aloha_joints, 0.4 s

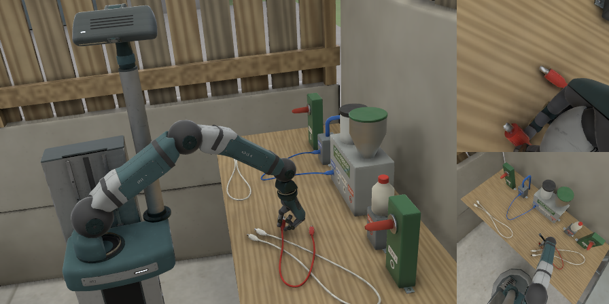R joints -99 54 74 48 37, -66 585 851, -29 -47 -83, 37 74 -56, 3, tips 16 34 124, 17 59 125, 7 45 63. Torso joints 624. Base. Camera 1241 210 1780, -90 15 -42, 21 97 -11
[-1.729, 0.943, 1.296, 0.832, 0.651, 0.03, 0.016, 0.034, 0.124, 0.017, 0.059, 0.125, 0.007, 0.045, 0.063, 0.624, 0.000, 0.000, 0.000]

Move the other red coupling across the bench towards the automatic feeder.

[-1.763, 0.996, 1.209, 0.860, 0.660, 0.00, 0.017, 0.037, 0.123, 0.017, 0.056, 0.124, 0.007, 0.045, 0.063, 0.624, 0.000, 0.000, 0.000]
